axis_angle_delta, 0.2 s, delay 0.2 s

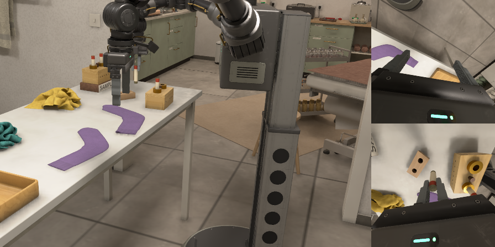R 527 -412 163, 1 -1 -100, -100 -1 -1, 17. L 407 467 284, 0 0 -100, 0 100 0, 110. Base. Camera 174 1539 601, 5 -94 -34, -100 -7 5

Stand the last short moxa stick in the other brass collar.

right position: -10.2 0.8 3.1; rotation: 0.39 0.92 0.01 0.5; gripper: 1.1
left position: 0.0 0.0 0.0
base: 0.0 0.0 0.0
